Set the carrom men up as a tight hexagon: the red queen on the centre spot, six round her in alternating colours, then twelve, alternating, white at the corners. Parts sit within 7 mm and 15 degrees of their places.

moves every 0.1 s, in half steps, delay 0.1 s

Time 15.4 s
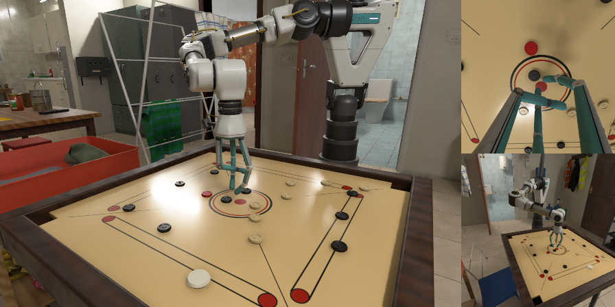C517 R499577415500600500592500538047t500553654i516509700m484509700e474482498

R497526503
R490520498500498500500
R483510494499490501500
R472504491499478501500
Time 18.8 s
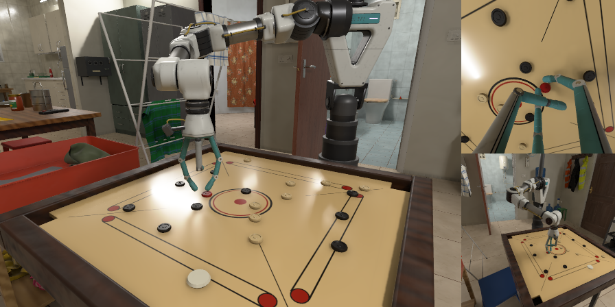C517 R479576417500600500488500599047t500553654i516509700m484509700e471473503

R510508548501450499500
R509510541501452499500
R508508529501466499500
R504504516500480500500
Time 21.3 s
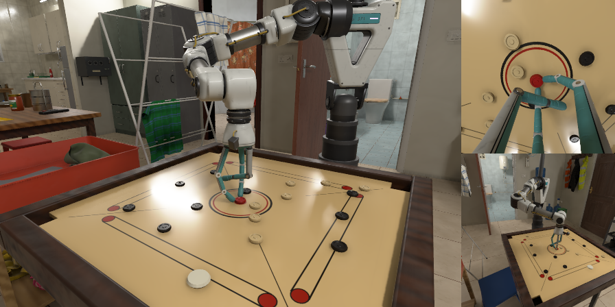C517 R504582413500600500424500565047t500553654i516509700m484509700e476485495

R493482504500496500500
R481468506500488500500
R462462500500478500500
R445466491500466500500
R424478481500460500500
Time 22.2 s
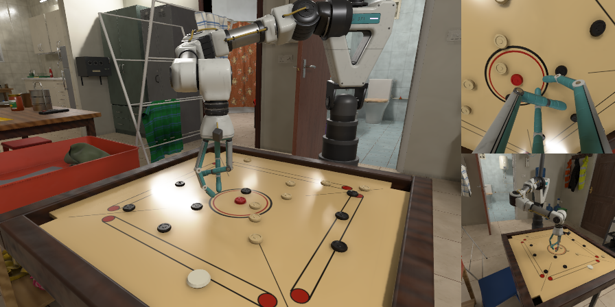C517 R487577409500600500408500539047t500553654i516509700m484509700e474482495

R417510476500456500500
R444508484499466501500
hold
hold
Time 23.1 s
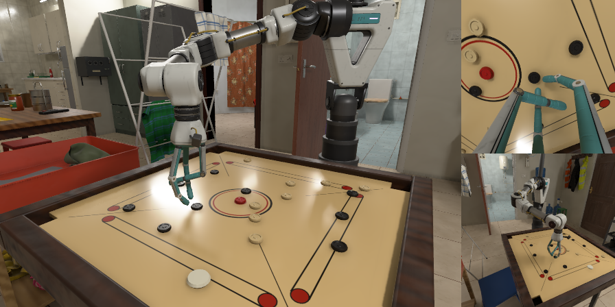C517 R474579405500600500401500515047t500553654i516509700m484509700e476483493

R510520499
R523512501500496500500
R542504510500488500500
R560500520500478500500
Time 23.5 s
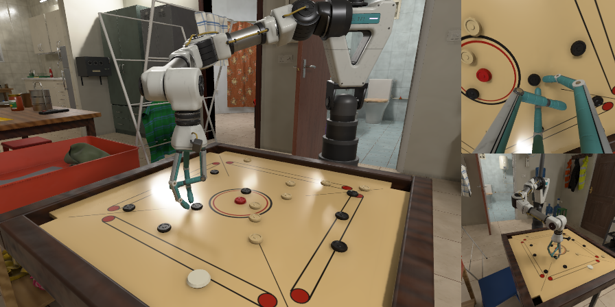C517 R476582405500600500401500514047t500553654i516509700m484509700e476485492

R577498532500470500500
R588496538500466500500
R585496538500468500500
R575496534500472500500
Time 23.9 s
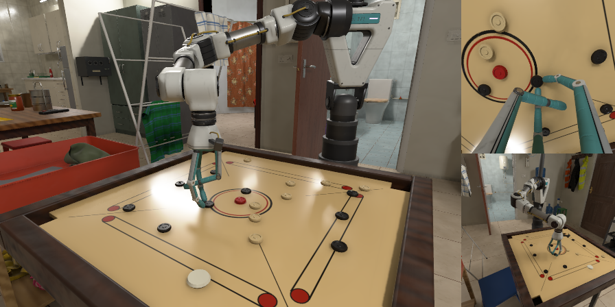C517 R488582410500600500400500497047t500553654i516509700m484509700e475483495

R556498524501478499500
R538498517501486499500
R522498512501492499500
hold
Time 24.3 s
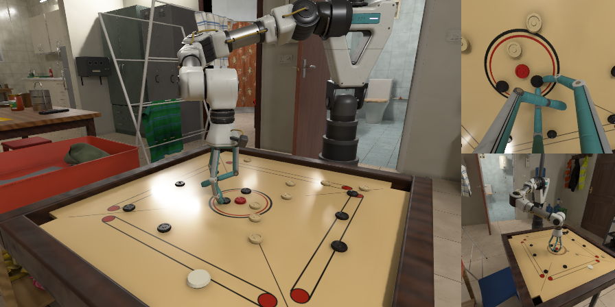C517 R495582413500600500401500488047t500553654i516509700m484509700e475482496

R506496503500498500500
hold
hold
hold
hold
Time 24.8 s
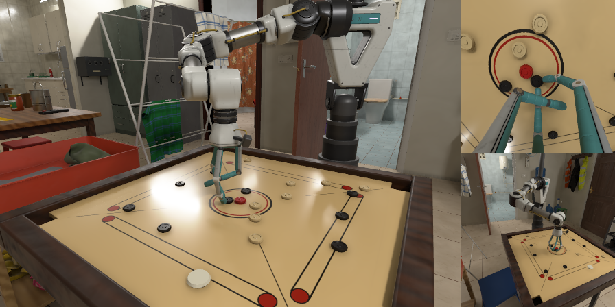C517 R496582413500600500401500487047t500553654i516509700m484509700e474482496

R496482501500504500500
R494470505500512500500
R498462530500524500500
R508466561500536500500
R520478594500544500500
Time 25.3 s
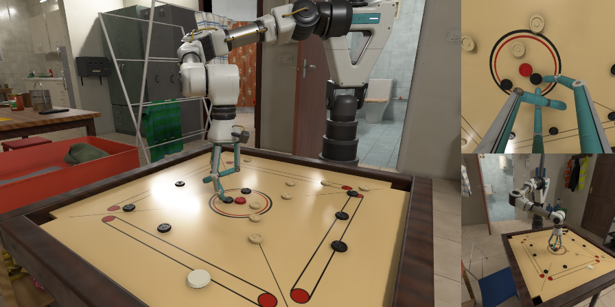C517 R495578415500600500400500494047t500553654i516509700m484509700e473478499

R526486615500548500500
R531494630500548500500
R531496635500548500500
R532496637501548499500
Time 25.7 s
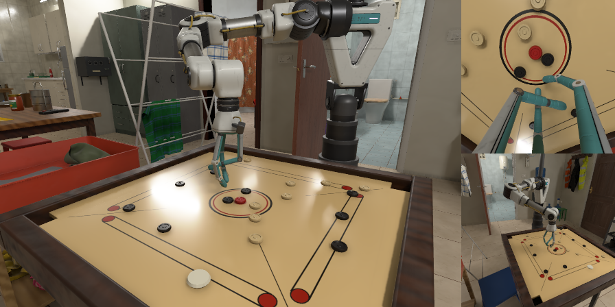C517 R499577435499600500402499522047t500553654i516509700m484509700e470461508

R532496637501550499500
R532496637501550499500
R532496637501550499500
R532496637500550497500e516414529
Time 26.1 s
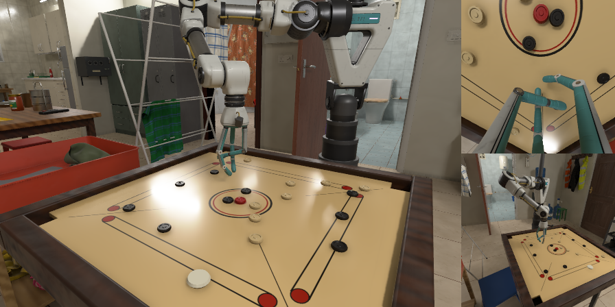C517 R503576453499600500410500544047t500553654i516509700m484509700e471443513

R534498638501550499500e516424526
R532498637500550500500e516432526
R534498638500550500500e516442523
R534500635500550500500
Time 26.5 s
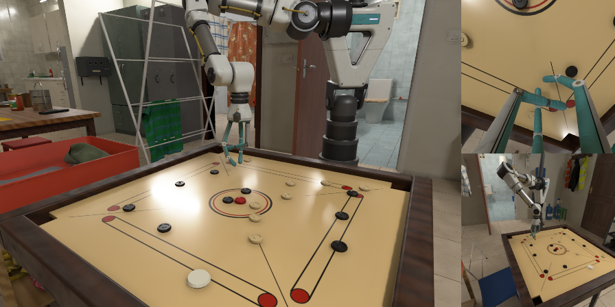C517 R508576474500600500425500566047t500553654i516509700m484509700e473432517

R534502635501550499500
R531508624501550499500
R528510608501548499500
R520510574501534499500
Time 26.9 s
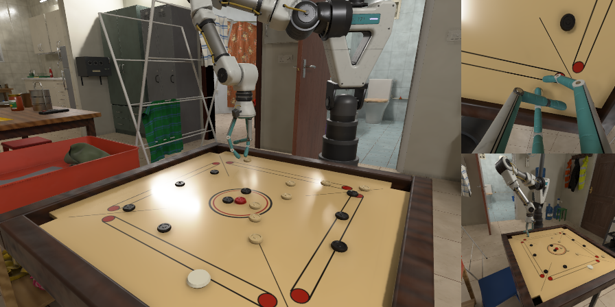C517 R512577495500600500445500584047t500553654i516509700m484509700e475428522

hold
hold
hold
hold
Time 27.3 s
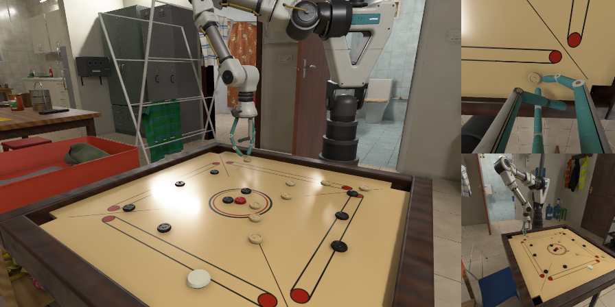C517 R514578502501600500455500589047t500553654i516509700m484509700e475428523

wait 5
R501500501
hold
hold
hold
R501510501499502501500
R501520499
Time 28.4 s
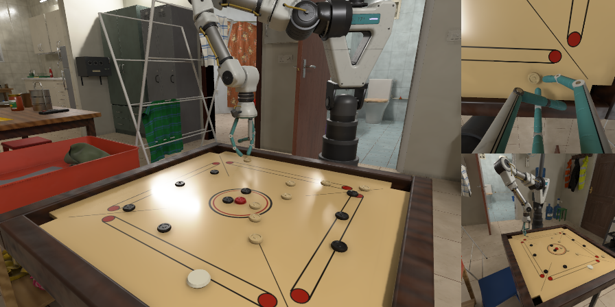C517 R514579502500600500455500589047t500553654i516509700m484509700e474429523

R505520490
R505512476500504500500
R506504448500512500500
R500500421500524500500
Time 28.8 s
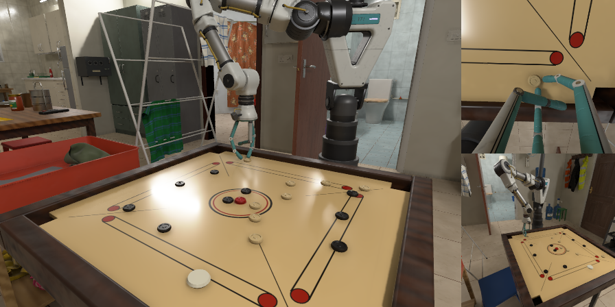C517 R514582499500600500457500590047t500553654i516509700m484509700e473433522

R491500394500532500500
R484500375500536500500
R476498363499532501500
R470498360499524501500
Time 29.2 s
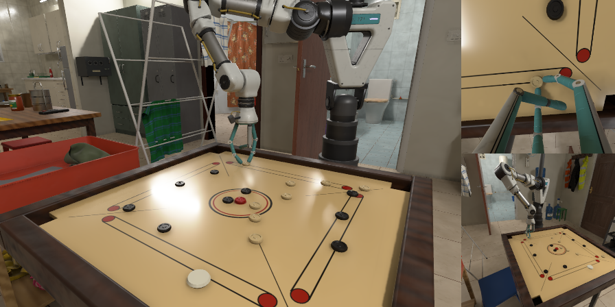C517 R512582483500600500472500596047t500553654i516509700m484509700e471440519

R466496359499516501500
R462496360
R462496360499498499500
R462496360499490499500
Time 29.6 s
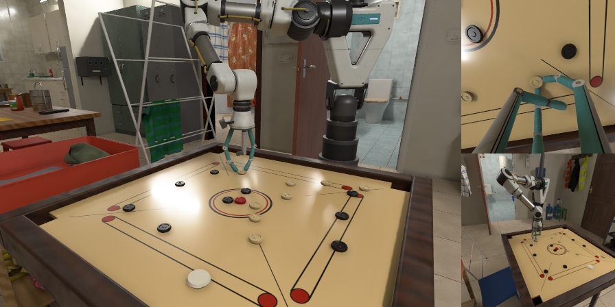C517 R506582461499600500480499598047t500553654i516509700m484509700e470450515

R466496365500478500500
R472496370499470501500
R481496383499462501500
R489496398499462501500
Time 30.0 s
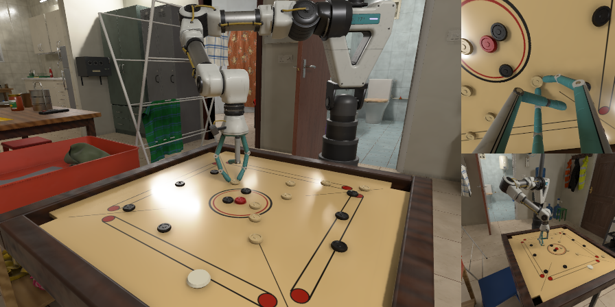C517 R501582440500600501469499595047t500553654i516509700m484509700e470463508

R499498411499470501500
R505498421
R509498439
R511496456
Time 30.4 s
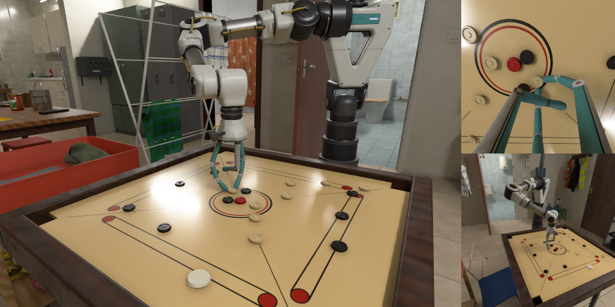C517 R500582426500600500455500589047t500553654i516509700m484509700e472473501

R508496476
hold
hold
hold
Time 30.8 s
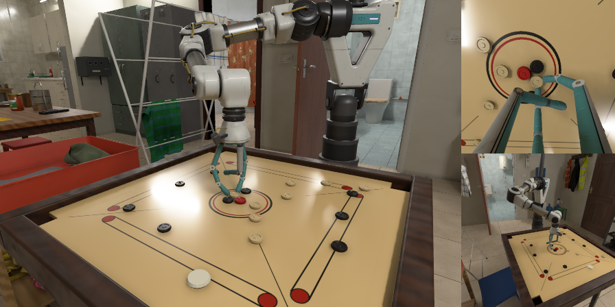C517 R501582421500600500454500589047t500553654i516509700m484509700e472475499

hold
R502484511500506500500
R505470523500512500500
R517466533500524500500
R534474539500536500500
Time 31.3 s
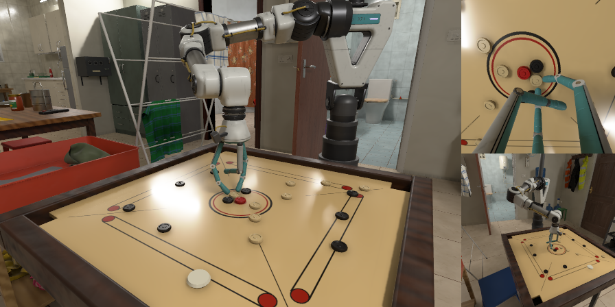C517 R502579423500600500459500591047t500553654i516509700m484509700e472472501

R545490540500546500500
R550502538500548500500
R539504530500536500500
hold
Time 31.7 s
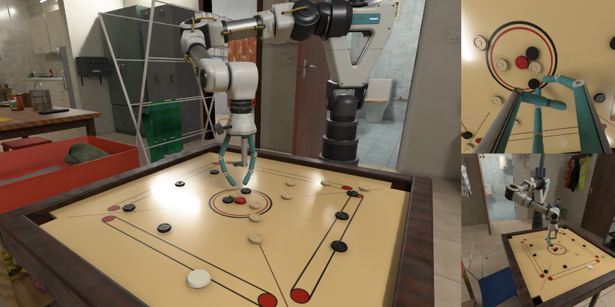C517 R508578429499600500479500598047t500553654i516509700m484509700e471471502

hold
hold
R503498503
hold
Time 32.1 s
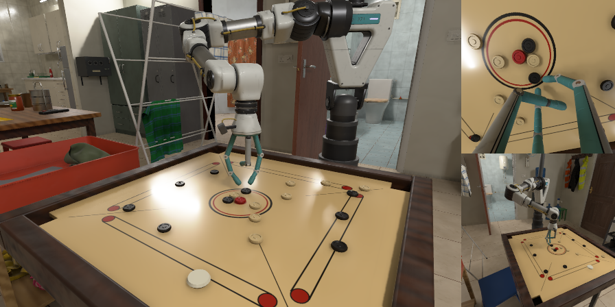C517 R509579430500600500485500599047t500553654i516509700m484509700e471471502

R501500501
R501510501
R501520501
R503520497
R504514493499502499500
R506504486499512499500
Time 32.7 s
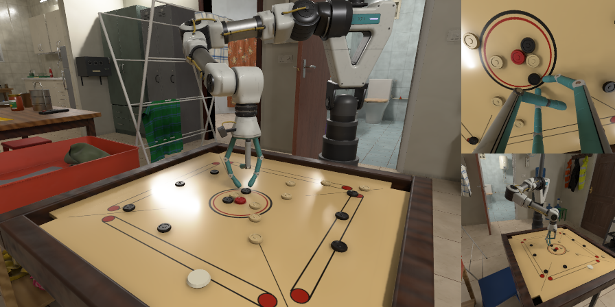C517 R509582430500600500485500599047t500553654i516509700m484509700e471473502

R508500485500522500500
R510498482500534500500
R512498481500540500500e505512482
R512498481500546500500
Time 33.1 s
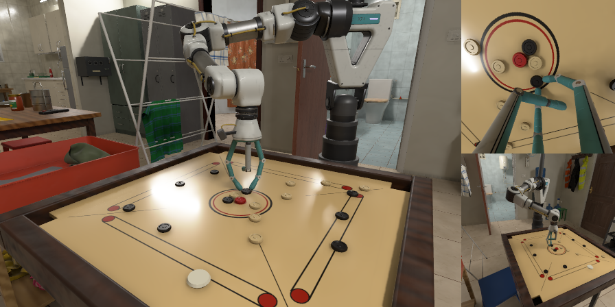C517 R510582427500600500497500600047t500553654i516509700m484509700e472475500

R510496482500548500500
R506496483500550500500
R503496483500550500500
R502498482500550500500
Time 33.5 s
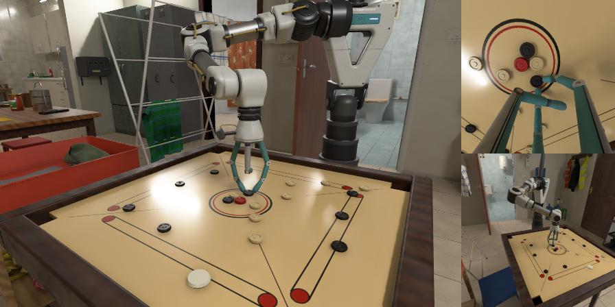C517 R512582424500600500526500597047t500553654i516509700m484509700e473476497

R499498482500548500500
R495498483499546501500
R495496486499540501500
R496496490499528501500
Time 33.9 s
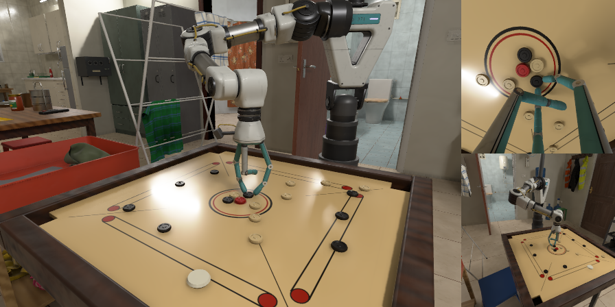C517 R511582421500600500549500587047t500553654i516509700m484509700e473478496

R499498496500516500500
hold
R501498501
hold
